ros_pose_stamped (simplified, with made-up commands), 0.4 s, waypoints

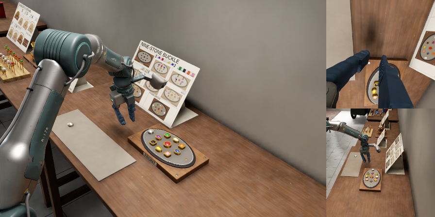R 683 201 90, 17 -8 -98, 91 -36 19, 29. Base. Camera -77 -452 785, 71 46 -54, 58 -81 7
pose: {position: {x: 0.6827, y: 0.2009, z: 0.0902}, orientation: {x: 0.824, y: 0.558, z: 0.047, w: 0.080}}
gripper: {position: 0.0291}
base: {forward: 0.0000, left: 0.0000, turn_left: 0.000}

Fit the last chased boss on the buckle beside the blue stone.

pose: {position: {x: 0.6386, y: 0.2950, z: 0.0906}, orientation: {x: 0.631, y: 0.771, z: 0.068, w: 0.055}}
base: {forward: 0.0004, left: -0.0004, turn_left: 0.000}
